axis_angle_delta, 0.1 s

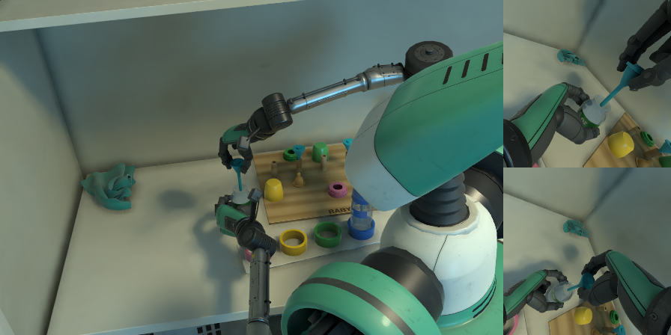R 586 -160 189, 11 -7 -99, 99 11 11, 23, tips 15 27 125, 23 65 125, 7 64 125, -10 40 64, -22 39 58. L 589 -160 71, 40 -85 -34, -90 -43 1, 45, tips 16 -13 124, 24 -72 125, 5 -73 125, -10 -42 56, -22 -42 51. Base. Camera -126 545 883, 56 -60 -57, -76 -65 -6

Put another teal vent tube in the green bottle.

right position: 0.0 0.0 -3.6; rotation: 0.71 -0.07 0.70 0.1; gripper: 2.1; thumb: 0.0 0.2 0.0; index: 0.0 0.0 0.0; middle: 0.0 -0.1 0.0; ring: 0.0 0.0 0.0; little: 0.0 0.0 0.0
left position: 0.0 0.0 0.0; gripper: 3.0; thumb: 0.4 -4.6 -1.5; index: -0.2 2.2 -0.6; middle: 0.0 2.4 -0.9; ring: 0.0 0.0 0.0; little: 0.0 0.0 0.0
base: 0.0 0.0 0.0
